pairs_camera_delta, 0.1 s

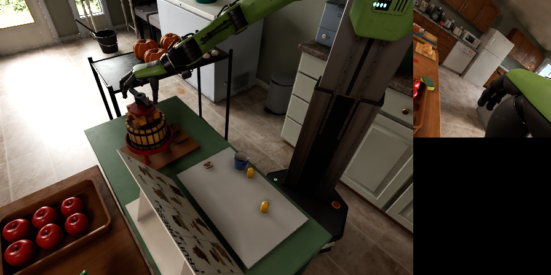R -225 -134 805, -41 71 57, -89 -20 -40, 85, tips 14 -12 123, 24 86 126, 6 90 125, -10 40 66. Base. Camera 771, -2 -73 -68

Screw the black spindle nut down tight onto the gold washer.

position x=+22 y=-20 z=-20 rotation rx=+1.8 ry=-0.2 rz=+1.6 grip=-10 thumb thumb_x=+0 thumb_y=+0 thumb_z=+0 index index_x=+0 index_y=-11 index_z=+0 middle middle_x=+0 middle_y=-12 middle_z=+0 ring ring_x=+0 ring_y=+0 ring_z=+0 | base forward=+0 left=+0 turn_left=+0.0
